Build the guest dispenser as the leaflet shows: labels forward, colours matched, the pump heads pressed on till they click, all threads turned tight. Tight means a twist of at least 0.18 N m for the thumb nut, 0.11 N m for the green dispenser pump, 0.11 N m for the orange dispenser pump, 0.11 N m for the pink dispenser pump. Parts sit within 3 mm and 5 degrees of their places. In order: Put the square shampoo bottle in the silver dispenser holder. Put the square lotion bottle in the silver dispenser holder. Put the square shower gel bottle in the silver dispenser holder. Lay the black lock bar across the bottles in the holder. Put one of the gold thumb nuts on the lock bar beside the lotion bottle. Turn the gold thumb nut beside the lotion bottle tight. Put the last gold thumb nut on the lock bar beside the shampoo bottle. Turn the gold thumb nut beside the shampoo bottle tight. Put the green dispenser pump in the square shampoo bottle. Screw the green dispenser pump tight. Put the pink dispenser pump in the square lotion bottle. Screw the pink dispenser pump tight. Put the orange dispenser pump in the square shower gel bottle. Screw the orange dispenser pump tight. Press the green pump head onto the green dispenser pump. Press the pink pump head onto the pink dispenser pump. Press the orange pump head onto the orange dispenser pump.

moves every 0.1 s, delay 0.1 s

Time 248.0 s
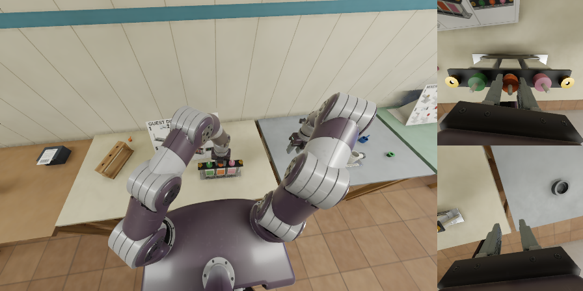C556 R600665355499600499600501504038e573558313 L506684350500600501597500475032e486569315

L499499498500502500500
hold
L499499498499500500510
hold
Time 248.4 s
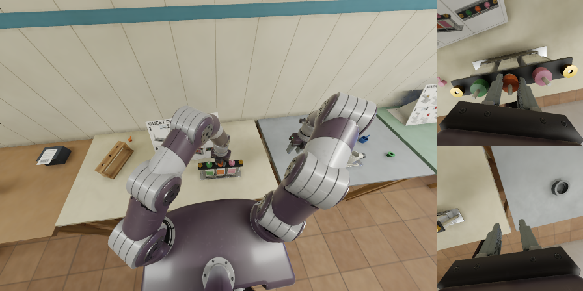C556 R600665355499600499600501504038e573558313 L506684350500600502595500470032e486569315

hold
hold
L499499500500495500500
L499499499500475500500
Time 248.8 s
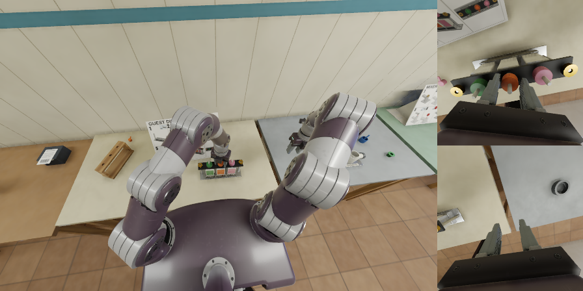C556 R600664356499600499600501504038e573558314 L506684350500600501595500470042e486570316

L499499499500453500500
L499499499500442500500
L499499499500439500500
L499499499500439501500
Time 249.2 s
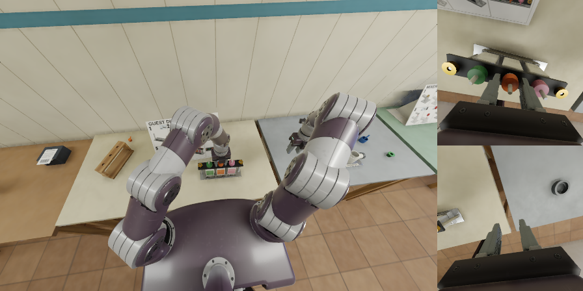C556 R600664356499600499600501504038e573558314 L506684350501600500593499537042e486570316

L499499499500439501500
L499500498500439500500
L499499498500439500500
L499499499500440500500
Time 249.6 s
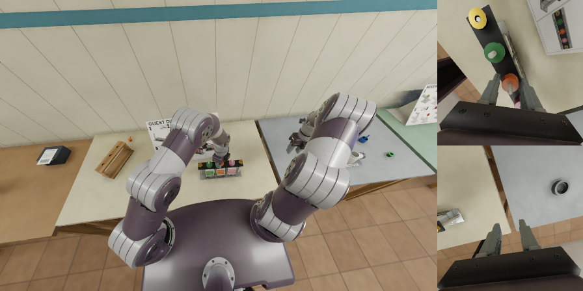C556 R600665356499600499600501504038e573559314 L506684350500600501539499592042e486570316

L499499499500440500500
L499499499500439500500
L499499499500439500500
L500499499500439500500
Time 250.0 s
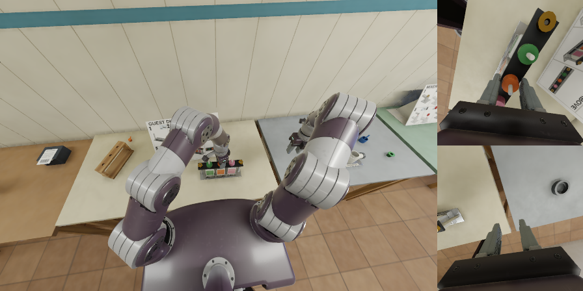C556 R600665356499600499600501504038e573559314 L506684350500600501443500582042e486570316

L500499499499440500500
L499499499499439500500
L499499499500439500500
L499499499501439500500
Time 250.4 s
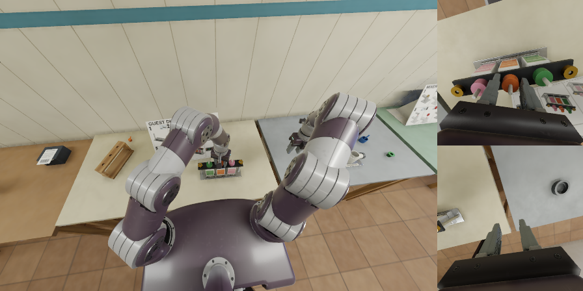C556 R600665356499600499600501504038e573559314 L506684350501600500400501506042e486570316

L499499499500439500500
L499500498500440500500
L499500499500440500500
L499499499500439500500
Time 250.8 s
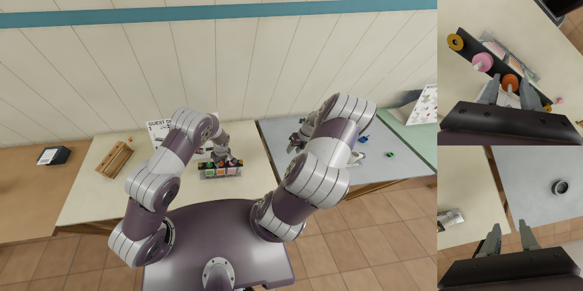C556 R600664356499600499600501504038e573558314 L506684350501600500425501434042e486570316

L499499499500439500500
L499499499500440500500
L500499499500439500500
L499499499500439500500
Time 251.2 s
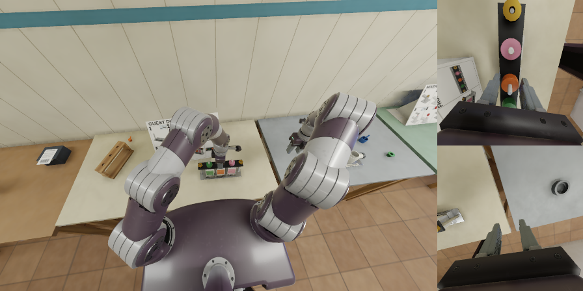C556 R600665356499600499600501504038e573559314 L506684351501600501516500401042e486570316

L499499499500444500500
L499499499501464500500
hold
L499499498500498500500
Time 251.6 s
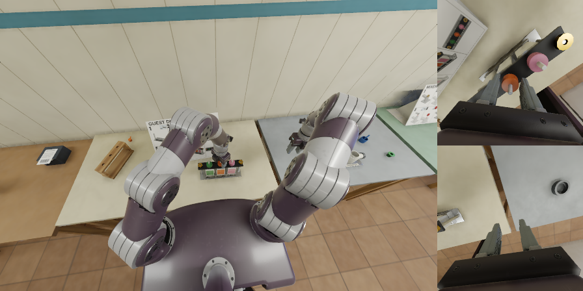C556 R600665356499600499600501504038e573559314 L506684351501600501572500430042e486570315

hold
hold
L499499499500501500460
L499499499500500500460
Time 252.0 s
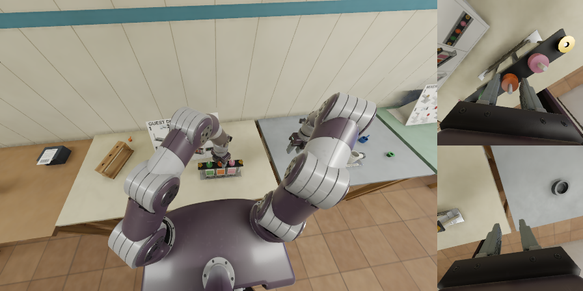C556 R600665356499600499600501504038e573559314 L506684350501600501573500432042e486570315

L499499499500500500467
hold
L500499499500504500500
L500499499500525500500
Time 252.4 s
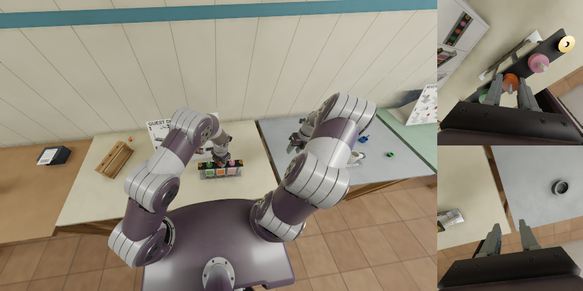C556 R600665356499600499600501504038e573558314 L506684350501600501572500431032e486570315

L499499499501548500500
L499500499501558499500
L499500499500560499500
L500500499500561500500
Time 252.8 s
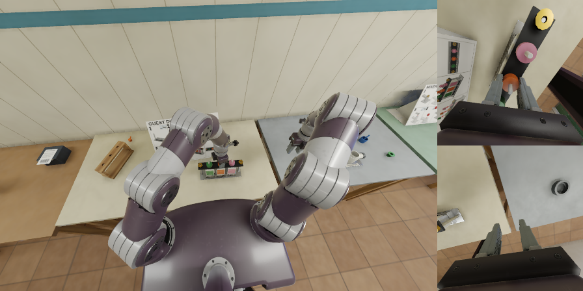C556 R600664356499600499600501504038e573559314 L506684351501600501513501401032e486570316

L500499499500561500500
L500499498500561499500
L499500498500560499500
L499500498500561499500
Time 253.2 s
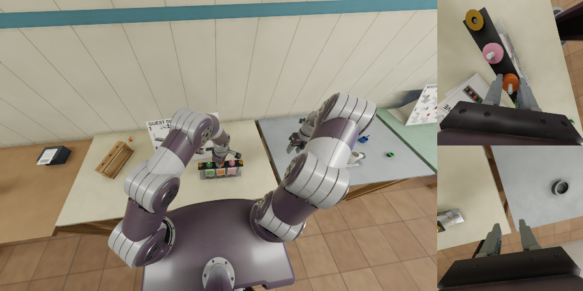C556 R600665355499600499600501504038e573559313 L506684350500600501430501428032e486570315

L499499498500561499500
Re500502501 L500499498500561499500e502499503
L500500498500561500500
L500500498500560500500
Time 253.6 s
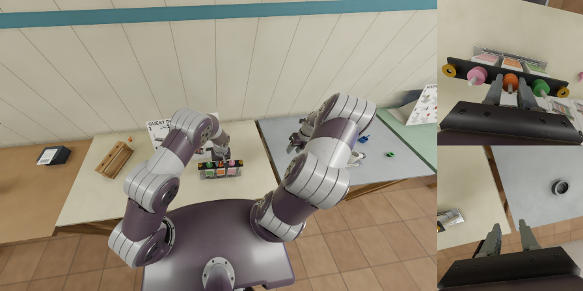C556 R600665355499600499600501504038e573559313 L506685350500600500401500510032e486571316

L499499498500560499500
L499499498500561499500
L499500498500561500500
L499500498500561500500
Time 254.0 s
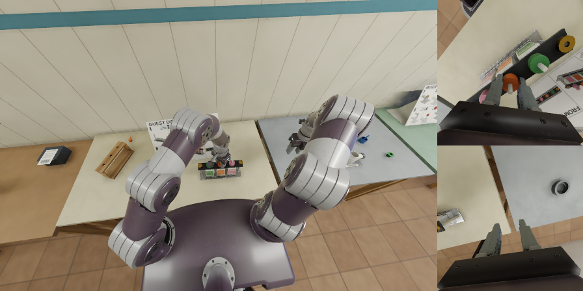C556 R600665355499600499600501504038e573560313 L506686350500600501446500584032e486571316

L499499498500561500500
L499499498500561500500
L499500499499561500500
L499500499499561500500
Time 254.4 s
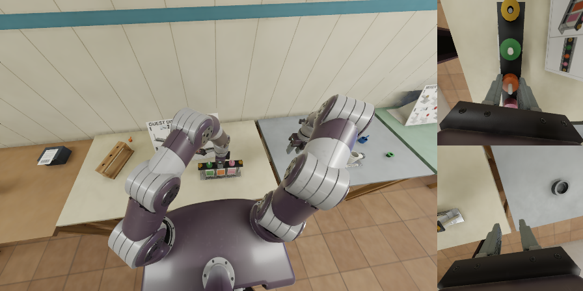C556 R600665355499600499600501504038e573560313 L506686350500600501532499595032e486571316

L499499498500560500500
L499499498500560500500
L499500499500561500500
L499500499500561500500
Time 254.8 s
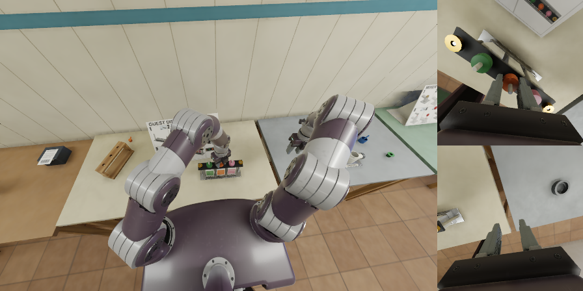C556 R600665355499600499600501504038e573560313 L506686350500600501594500535032e486571316

L499499499500557499500
L499499499500536500500
L499499499500514500500
hold
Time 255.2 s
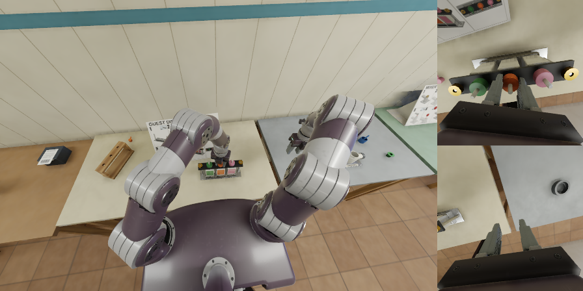C556 R600665356499600499600501504038e573560313 L506686350500600501595500470032e486571316

hold
L499499499500499500510
hold
L499499499500500500500
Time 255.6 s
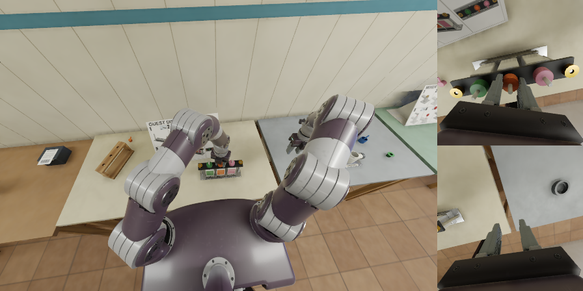C556 R600665355499600499600501504038e573560313 L506686350500600501595500470034e486571316

hold
L499499499500496500500
L499499499500475500500
L499499499500453500500
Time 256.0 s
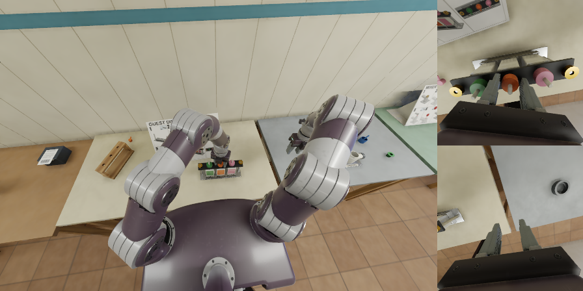C556 R600665356499600499600501504038e573560313 L506686350500600501599500484042e486571316

L499499499500442500500
L499499499500439500500
L500499498500438500500
L500500498500439500500
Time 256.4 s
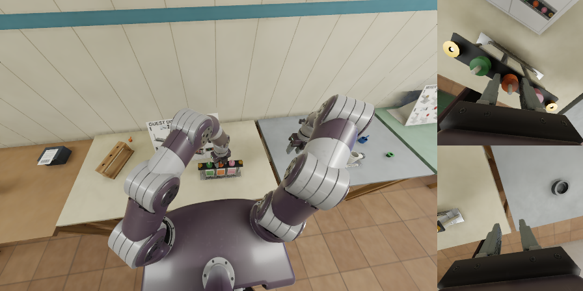C556 R600665355499600499600501504038e573560313 L506686350500600501575499566042e486571316

L499500499500439500500
L499499499500440500500
L499499499499440500500
L499499498499439500500
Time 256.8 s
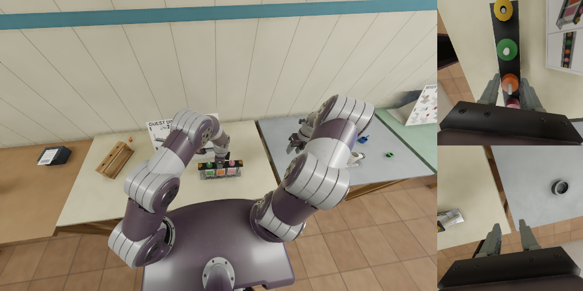C556 R600665356499600499600501504038e573560313 L506686350500600500496500600042e486571316

L499499499500439500500
L499499499500440500500
L499499499500439500500
L499499499500439500500
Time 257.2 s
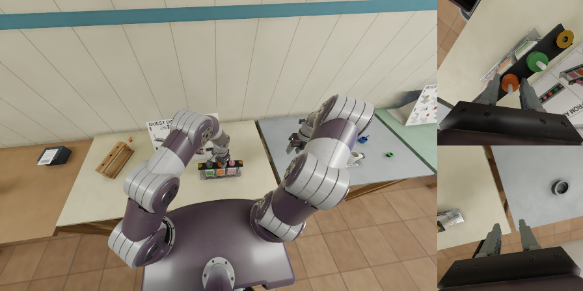C556 R600665356499600499600501504038e573560313 L506686350501600500419500558042e486571316

L500499499500439500500
L500499499500439500500
L499499499500439500500
L499499499500440500500
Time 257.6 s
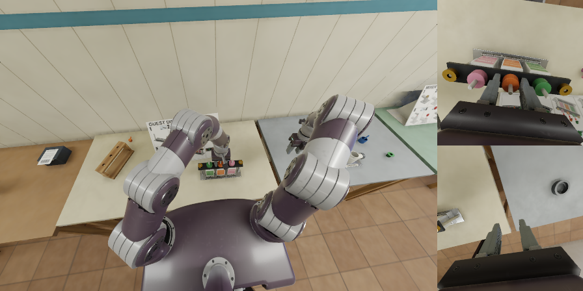C556 R600665356499600499600501504038e573560313 L506686350500600501404501473042e486571316

L499499499500440500500
L499499499500439500500
L499499499500439499500
L499499499500443499460
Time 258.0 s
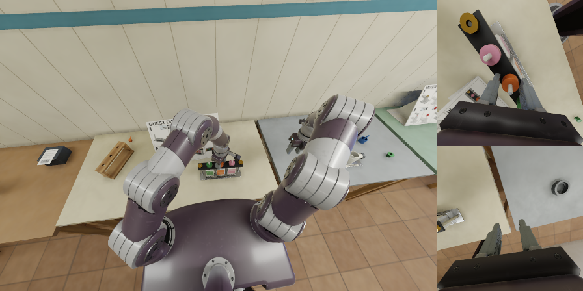C556 R600665356499600499600501504038e573560313 L506686351501600501461501408042e486571315

L499499499500464500460
L499500498500487500468
L499500498
hold
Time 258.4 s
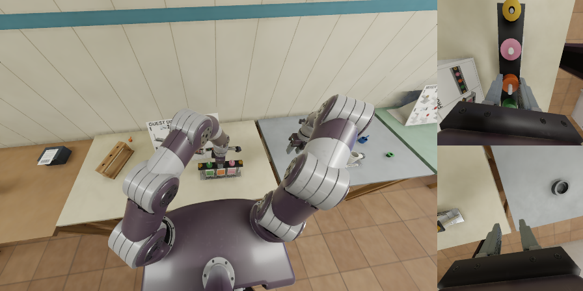C556 R600665356499600499600501504038e573560313 L506686351501600501493501400032e485571315

hold
hold
L499499499500524500500
L499500499500548500500
L499500499500557500500
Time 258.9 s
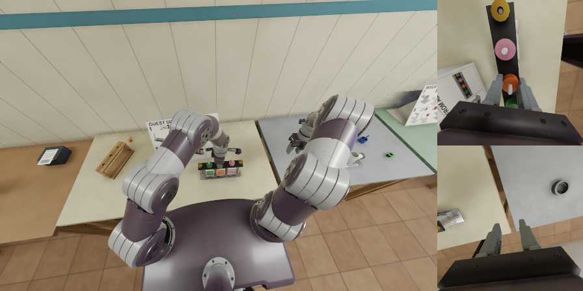C556 R600665356499600499600501504038e573560313 L506686351501600501459501409032e485571315

L499499498500557500500
L499499498500557500500
L499499499500558500500
L499499499500558500500
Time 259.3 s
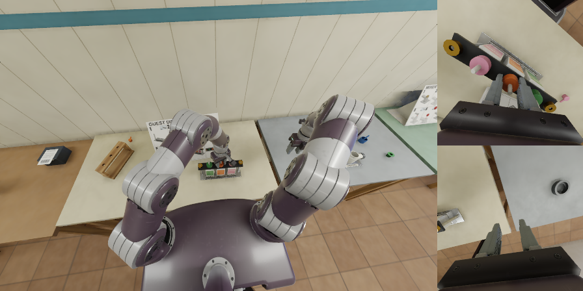C556 R600665355499600499600501504038e573560313 L506686350501600500405501470032e485572315

L499499499500558500500
L499499499501558500500
L499499499500558500500
L500499499500558500500
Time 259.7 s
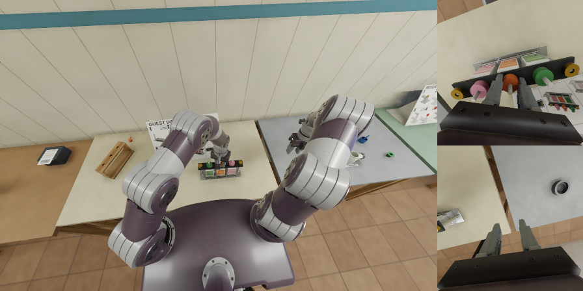C556 R600665355499600499600501504038e573560313 L506686350500600500415500552032e486572315

L500499499500558500500
L499499498500558499500
L499499498500558499500
L499499498500559499500
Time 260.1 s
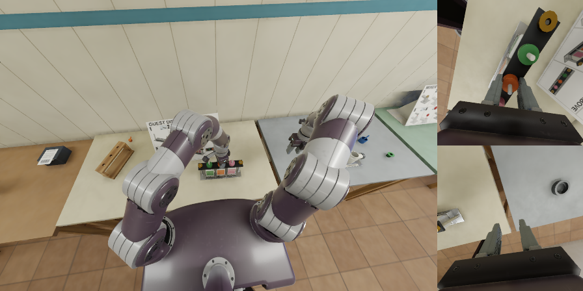C556 R600665355499600499600501504038e573560313 L506686350500600500482500598033e486572315

L500499498500559500500
L499500498500559500500
L499500498500560500500
L499500499500559500500
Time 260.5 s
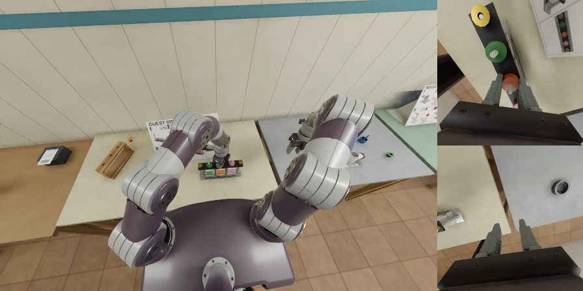C556 R600665355499600499600501504038e573560313 L506686350500600501562499578032e486572315

L499499499500559500500
L499499499500559500500
L499499499500557500500
L499499499500542500500
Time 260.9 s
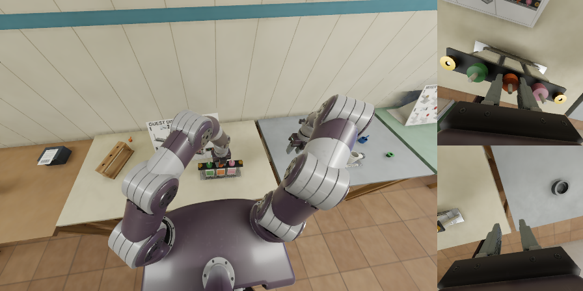C556 R600665356499600499600501504038e573560313 L506686350500600501600500506033e486572315

L499499499500526500500
L499499499500513500500
hold
hold
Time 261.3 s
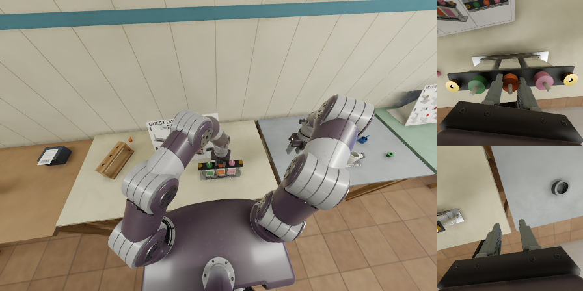C556 R600665356499600499600501504038e573560313 L506686350500600501599500483032e486572315

L499499499500501500512
hold
L499497499
L499487499
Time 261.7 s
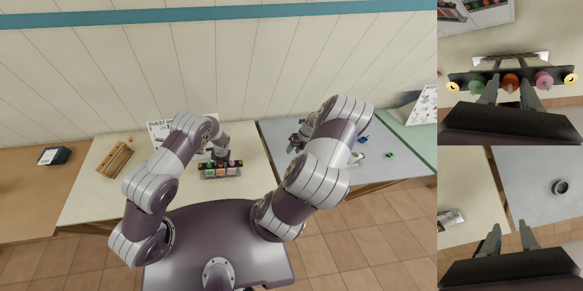C556 R600665356499600499600501504038e573560313 L506686350500600501598500483044e486572315

L498474498501499500500
L488466494503493499500
L477465490505486499505
L464470486508477500500
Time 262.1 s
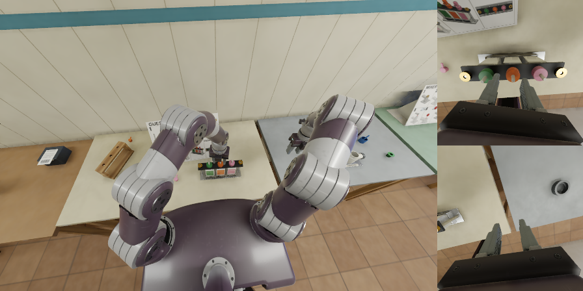C556 R600666355499600499600502504038e573560313 L501673349501600506600500493049e480561309

L455476483511471501500
L449483480512468503500
L448489478512467504500
L447494478512467506500
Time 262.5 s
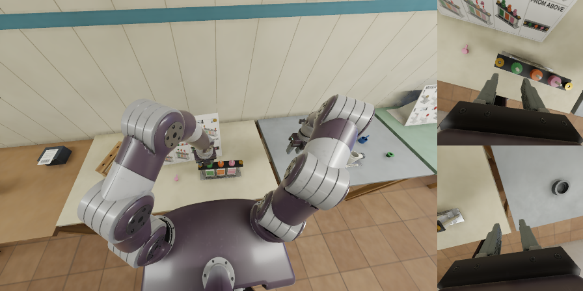C556 R600665356499600499600501504038e574560314 L484666342495598519595499531049e473552300

L445497478512466508500
L443498477511465510500e486504477
L443498476510466511500e491502489
L444498476508466512500e495502498
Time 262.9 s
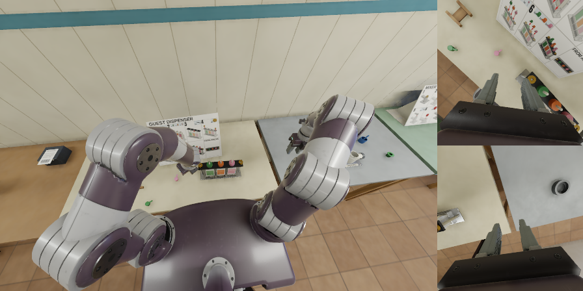C555 R600665356499600499600501504038e574560314 L458665332470591527565499576049e464551287

L444498475507465513500e497504506
Re500500500 L444498474506465514500e498504516
L444500472504466514500e496509520
L446507472502467514500e492516526
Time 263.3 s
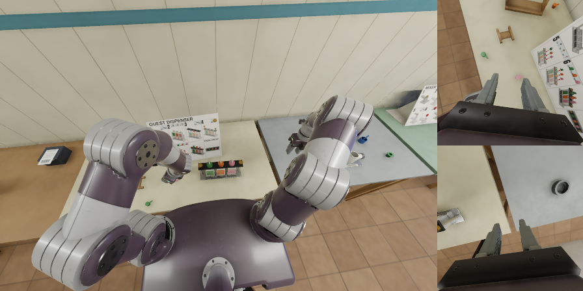C556 R600666356499600499600501504038e573560314 L435665322444582512521499598049e461553291

L450515472501469514500
L457526476500473513500
L465536479499477511500
L473544482499482508500
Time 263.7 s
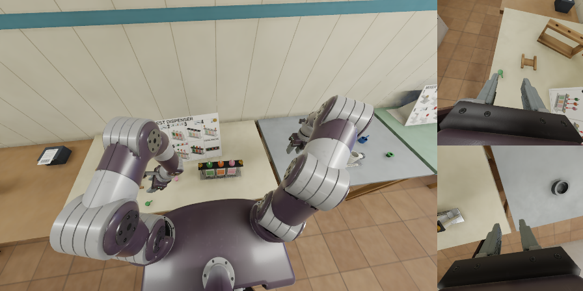C556 R600665356499600499600501504038e573560314 L419673313432572489484500599049e458562301

L479548486499486506500
L481549487499488505500
L483548487499489504500
L486541489500491504500
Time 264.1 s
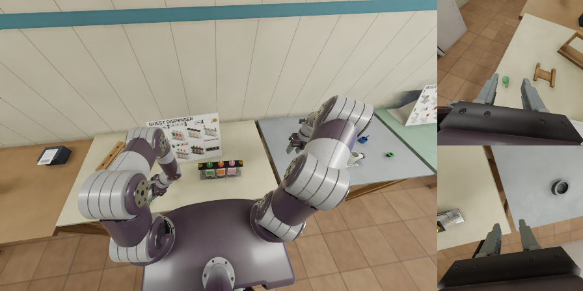C556 R600665356499600499600501504038e573560313 L409696307430565471462500592049e450590316

L489531492500493503500
L494517495
L498506497
hold
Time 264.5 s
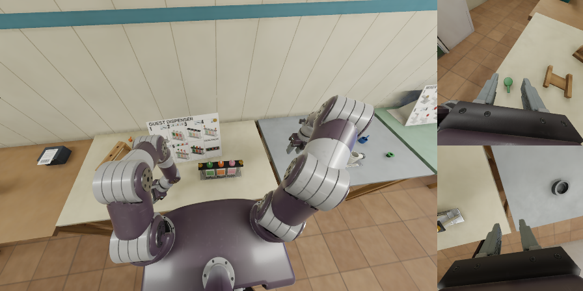C556 R600665355499600499600501504038e574560313 L406704305430563466456499590049e448599318

hold
Re498504498 L496509498
L492517496
L489520494
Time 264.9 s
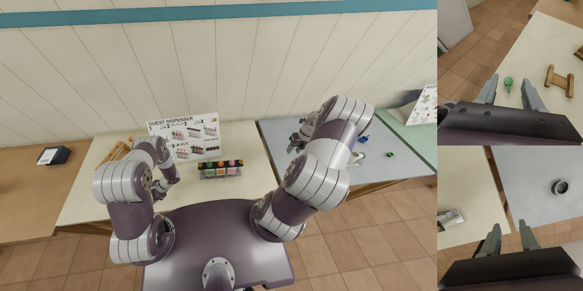C556 R600663355499600499600501504038e573559313 L404706304430563466456499590049e446601318

L489518493501499500500
L491516494
L493511496
L496505497500501500500
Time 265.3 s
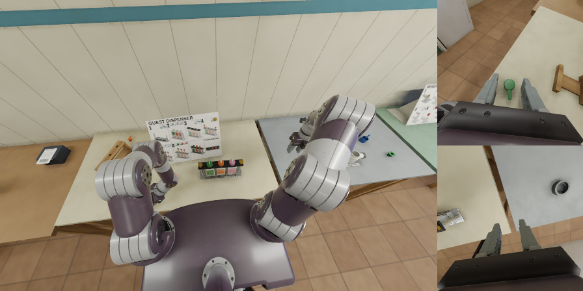C556 R600663356499600499600501504038e573559313 L400713302430563466455499589049e442608318

hold
hold
L500500500
L500500500500500500460
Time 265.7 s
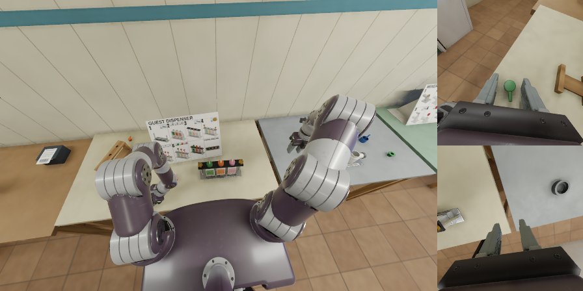C556 R600663356499600499600501504038e573559313 L400713302430563466456499590049e442608318

L499500499500500500460
L499499499501500500472
hold
L500498499500500500500
